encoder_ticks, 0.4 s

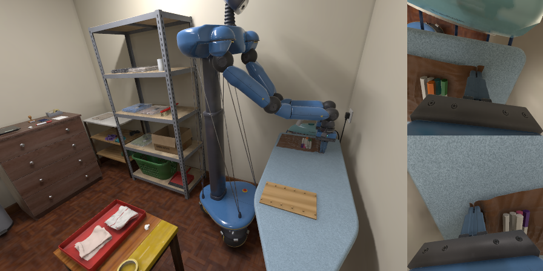R joints -22 41 44 0 -85 -69, 610 3 893, -1 0 -100, -100 -2 1, 2. L joints -5 29 64 0 -93 -84, 606 168 892, 0 0 -100, 100 2 0, 2. Torso joints 770. Base. Camera 535 -1164 1476, -50 76 -41, 85 52 -8
1794,2512,2543,2051,1079,1263,2,1989,2380,2774,2047,992,1096,2,770,0,0,2048

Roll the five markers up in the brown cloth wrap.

1794,2517,2525,2052,1087,1263,4,1989,2375,2773,2047,991,1096,3,769,0,0,2048
